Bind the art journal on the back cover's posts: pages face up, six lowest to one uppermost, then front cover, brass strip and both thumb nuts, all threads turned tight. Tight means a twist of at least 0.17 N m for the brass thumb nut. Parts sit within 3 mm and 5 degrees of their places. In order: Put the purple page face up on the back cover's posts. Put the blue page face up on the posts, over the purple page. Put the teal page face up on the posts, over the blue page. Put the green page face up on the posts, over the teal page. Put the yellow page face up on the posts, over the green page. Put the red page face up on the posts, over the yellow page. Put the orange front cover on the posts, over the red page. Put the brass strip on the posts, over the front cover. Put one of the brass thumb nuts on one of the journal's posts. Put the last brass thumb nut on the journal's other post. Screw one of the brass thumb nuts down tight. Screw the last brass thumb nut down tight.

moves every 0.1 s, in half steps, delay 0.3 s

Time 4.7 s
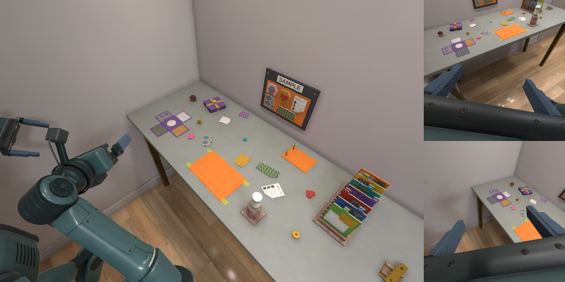C547 R427597338494543590593469521110e474631263 L342631378586547519509523403110e236650350

hold
R500496500 L500494500
R500482500e500482500 L500482500e500482500
R500466500e500466500 L500468500e500468500
R500454500e499456502 L500456500e498452499
R500454500e498456504 L500452500e496448498
R500456500e499458502 L500454500e498454499
R500458500e500458500 L500458500e500456500
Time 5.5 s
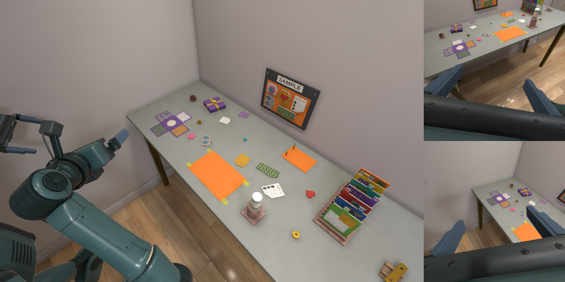C547 R427592338494543590593469521110e474626264 L342626378586547519509523403110e236645350

R500460500e500460500 L500460500e500460500
R500462500e500462500 L500462500e502464501
R500470500e502466496 L500470500e504474502
R500482500e501478492 L500484500e504490500
Le503498499
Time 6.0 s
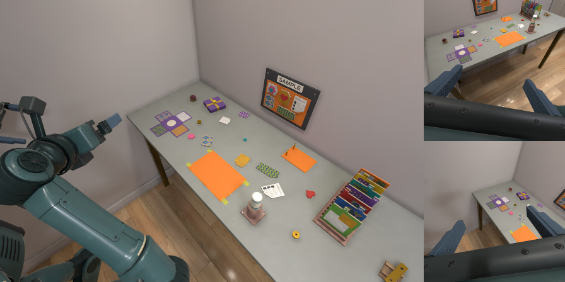C547 R427580338494543590593469521110e473614264 L342614378586547519509523403110e235632350

hold
hold
L500498500
hold
B501499499
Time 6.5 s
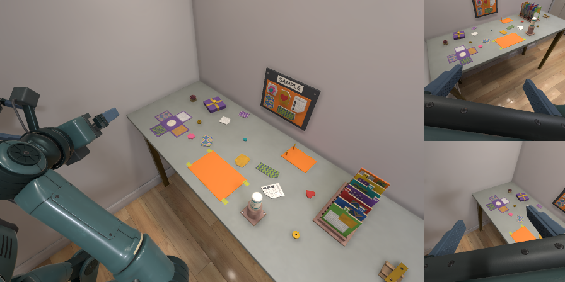C547 R427577338494543590593469521110e474610263 L342611378586547519509523403110e236629350

B505496498
B510492496
B515489493
B519485491
B523481490
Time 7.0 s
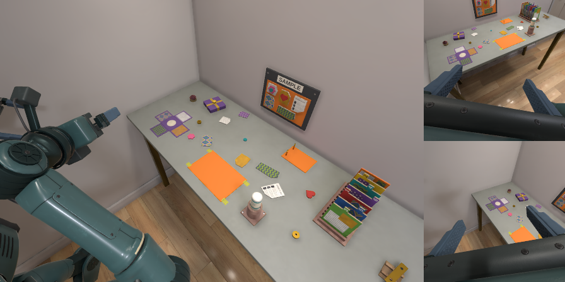C547 R429576338494543590593469520110e475609263 L344610378587546519508523403110e237629351

B527478488
B531475485
B535472484
B539470483
B541468481
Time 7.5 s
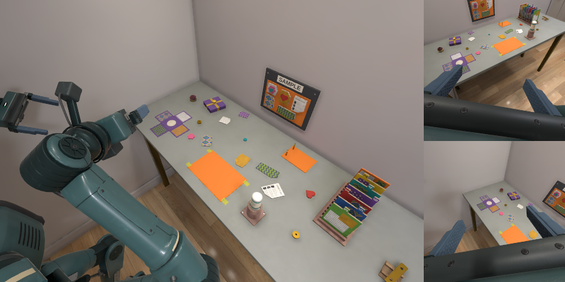C547 R447576341498543590594469517110e488609264 L363610384587547515505523403110e253629360

B542465480
B545463479
B546463479
B548462478
B548461477
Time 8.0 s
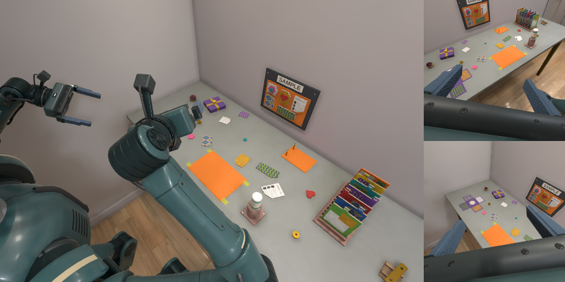C547 R478576344504543590595469510110e513609264 L398611392588547509498523403110e286629376

B548460477
B548461478
B547462479
B545464479
B544465480
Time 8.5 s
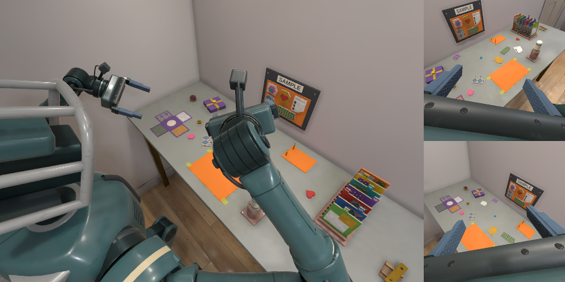C547 R517577343512543590595469502110e544609261 L441611399588547501489523403110e327629392

B542466481
B539468482
B536471483
B532474485
B529477487
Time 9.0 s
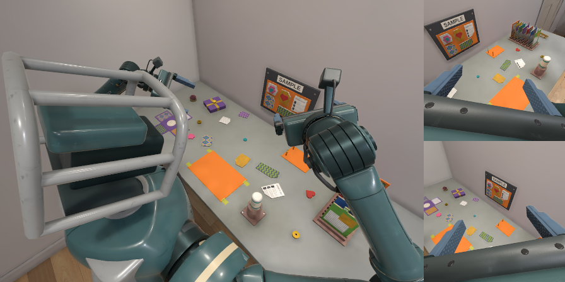C547 R552577341519543588595469494110e573609257 L481611402588547494482523404110e367628404

B525480488
B521484490
B516487492
B512491495
B507495497
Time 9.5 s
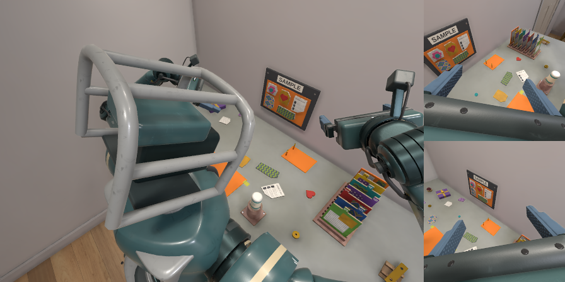C547 R575577337524543587595469489110e593609252 L507611402588547490477523406110e396628411

hold
hold
hold
hold
R502504501500500500460 L504502502
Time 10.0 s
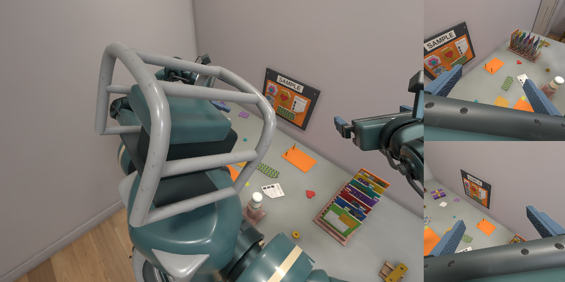C547 R581577336525543587594469488110e599609250 L514611402588547488475523406110e405628413

R509516500493496501460 L513514501499500502500
R518532499488492501460 L525526503498500504500e484448497
R524540500487490501460 L531532503498500505500e494458504
R525540498486488502460 L531534505498498505500e524506515
R530552501481486503460 L541546507497498507500
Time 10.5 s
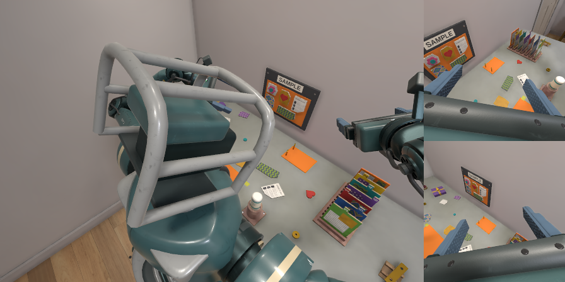C547 R582579336523546586595469491094e599610250 L516613402587547488475522406110e404627413

R542572499474482504460 L554564507496498509500
R549582498470480504460 L563572506495500511500
R550584496470478504462 L565574507495500511500
R547582497471478502500 L564574509495498511500
R550582496471478502500 L562574508495498511500
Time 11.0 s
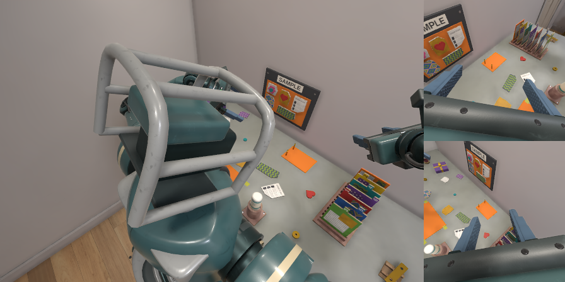C547 R592595336510562578595471510049e598617246 L528626404584553487474517405110e413630417

R550582496470478504500 L562572508497498512500
R550582496470478504500 L562572508497498512500
R551582494471478502500 L562572508495498511500
R549580494471480502500 L562574508495498511500
R546582495470480504500e505492528 L563574506495498511500
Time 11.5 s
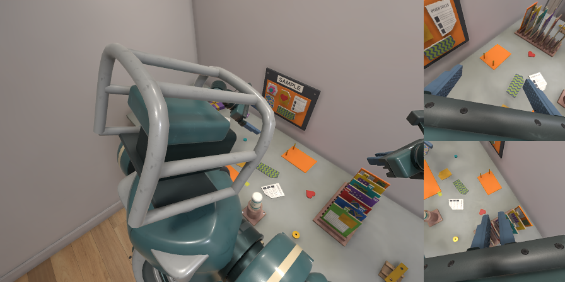C547 R605618336493582558591481537015e598622248 L545646406578561485474511404110e433644420

R542582495471478502500e504492530 L563570506495498511500
R532582492471478502500e503494532 L562570508495498511500
R519586491471478502500e502496529 L560572507495500511500
R510560493479486502500e502496521 L541550506
R503524499e500500509 L517518501499498502500
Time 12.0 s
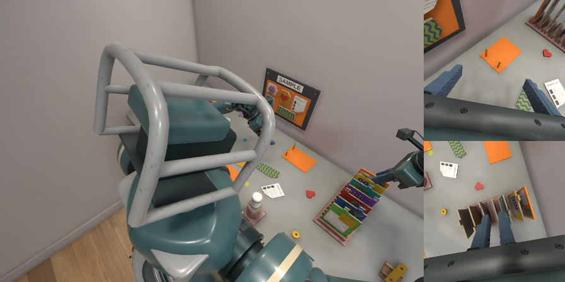C547 R618640334482594530581498559015e599623256 L563667409571568483474503403110e451652417

R498502499e500502500
R498498499501500498500
hold
hold
hold
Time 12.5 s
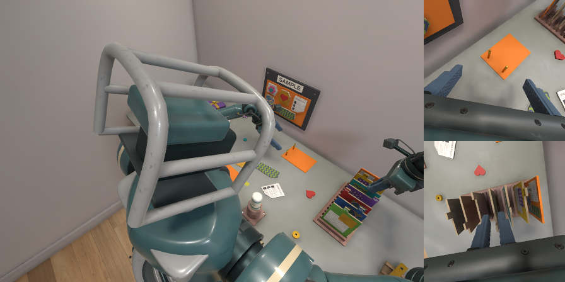C547 R620651333479596516576506565015e600623261 L570675409568571482475500403110e460654414

hold
R502500501e502484496
Re501474492
R500500500e501472492
Re501472492
Re501476492
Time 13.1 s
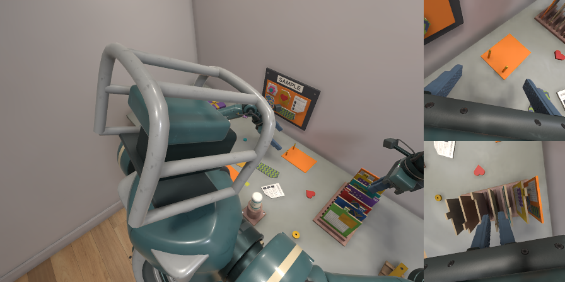C547 R620651333479596516576505565015e600621260 L570675410568571482475500403110e460654415

hold
hold
hold
R497508501
R493518501
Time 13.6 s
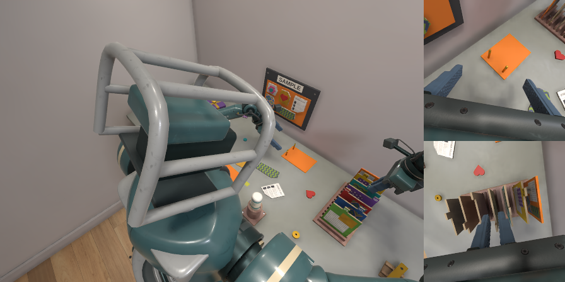C547 R620651333479596516576505565015e600615258 L570675410568571482475500403110e460654414

R493524501
R495526502
R497530501
R498532499
R498534499
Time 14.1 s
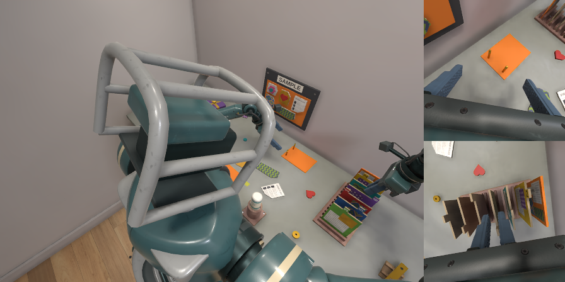C547 R619655334479596516576505565015e600617258 L570675410568571482475500403110e460654414

R498532499
R500520500
hold
hold
R500500500500500500485
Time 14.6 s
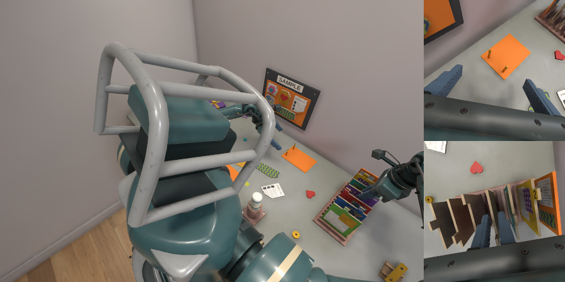C547 R618663334479596516576506565015e600620256 L570675410568571482475500403110e460654414

hold
hold
hold
hold
hold
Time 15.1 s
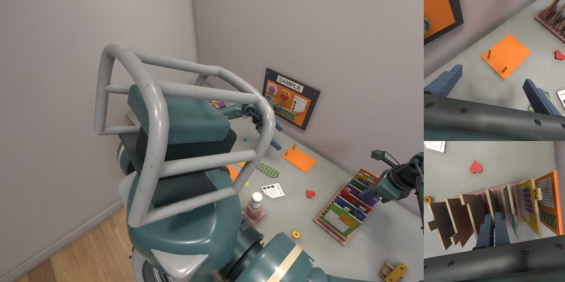C547 R618664334479596516576505565004e600620256 L570675410568571482475500403110e460654414

R498478504
R492458512
R479452528
R466456542
R456462555
R449468565499504502500
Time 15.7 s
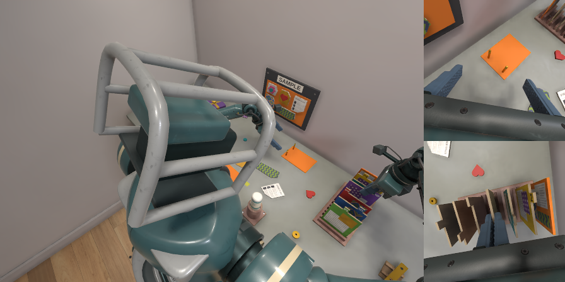C547 R617658335479596516576505565003e600619258 L570675409568571482475500403110e460654414

R452474564500508504500
R461482557501512507500
R473490545501520512500
R483496538502526516500
R490502533503528517500
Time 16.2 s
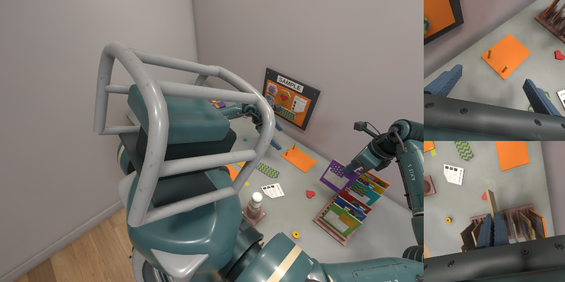C547 R604649351478596517578507562003e600615270 L570675410568571482475500403110e460654414

R490504531503530517500
R494506528502532516500
R496504529502532516500
R496504529503532519500e499506506
R494506528503530519500e499506502
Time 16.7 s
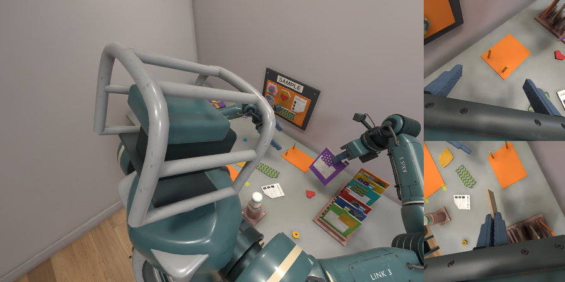C547 R600648361469592525589519540003e599616276 L570675410568571482475500403110e460654414

R494508528502530516500
R497508527502530516500
R497508527503532519500
R496508524503532519500
R496510524501532518500
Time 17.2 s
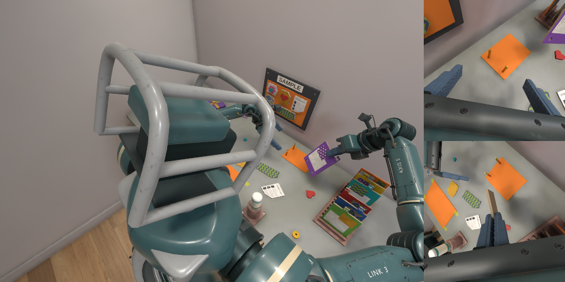C547 R599650369463585537593534513003e598619278 L570675410568571482475500403110e460654414

R497510525502532516500
R498512523502530516500
R499512522503530519500
R498512523503532519500
R496514523502532516500
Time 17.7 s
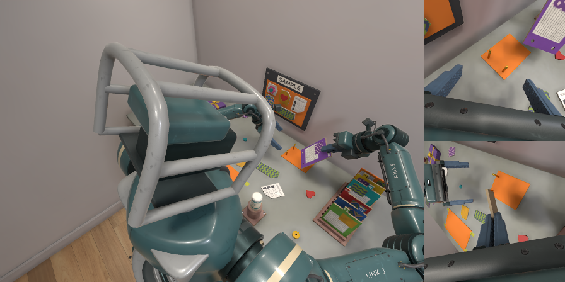C547 R598653376462578550585550486003e598623277 L570675410568571482475500403110e460654415

R497514521502530516500
R498516519503530519500
R500516520503532519500
R499516522501532518500
R500516520502530516500
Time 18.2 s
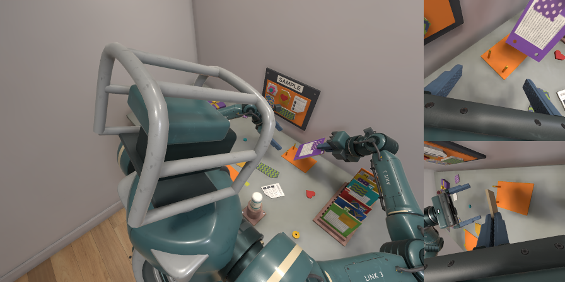C547 R597656382466571562568564464003e598627276 L570675410568571482475500403110e460654415

R500514520502528516500
R501508512502518510500
R501502503501506503500
R501500498
hold
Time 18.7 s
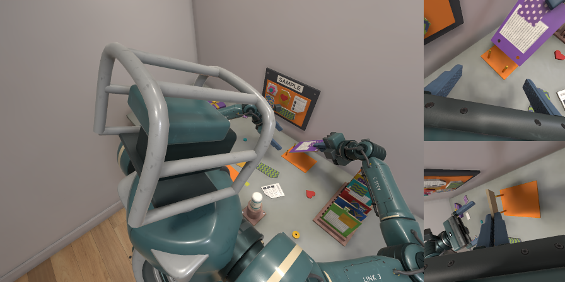C547 R597660387473565571544574449003e598630274 L570675410568571482475500403110e460654415

R499502502
R491506511
R482512520
R484516521501500498500
R489516515
R496516505
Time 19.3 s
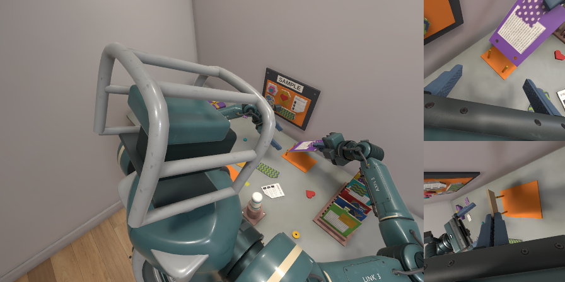C547 R596661388474565572544574449003e597631275 L570675409568571482475500403110e460654414

R500514500
R504516495
R506518492
R509518491
R509518491
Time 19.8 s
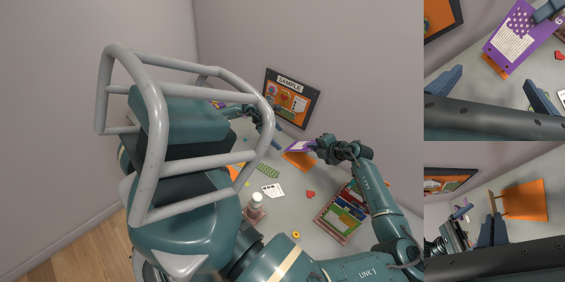C547 R594665391475565572544574449003e597633277 L570675410568571482475500403110e460654414

R509520491
R509522491498500499500
R506522492497500497500
R505522494495500496500
R504526495492500494500
